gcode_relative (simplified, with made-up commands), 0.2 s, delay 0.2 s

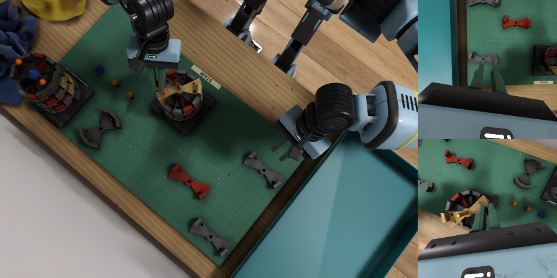R 537 -40 165, 36 24 -90, 56 -83 0, 7. L 481 286 161, 42 -9 -90, -20 -98 1, 18. Base. Camera 689 250 1080, -14 -12 -98, -63 77 -1

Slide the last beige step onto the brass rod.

T1 G91 G1 X0.0 Y0.1 Z-0.8 A0.0 B0.0 C0.0 S0.0
